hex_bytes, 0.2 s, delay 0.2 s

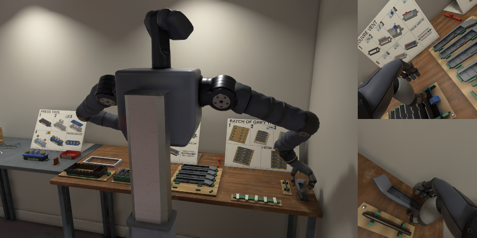R 590 659 1219, 0 100 0, 96 0 -27, 53, tips 15 13 124, 21 80 125, 4 81 125, -13 81 122, -27 84 109. L -129 582 1384, 0 100 0, -29 0 -96, 44, tips 15 -18 124, 21 -76 125, 4 -76 125, -13 -77 122, -28 -79 109. Base. Camera 705, 0 25 97, 100 2 0

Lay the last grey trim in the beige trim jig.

80080F8BC80080080072C8008008008008008008008008008008008008008008008008008008008008008A2800800800800800800800800800800800800800800800800800800
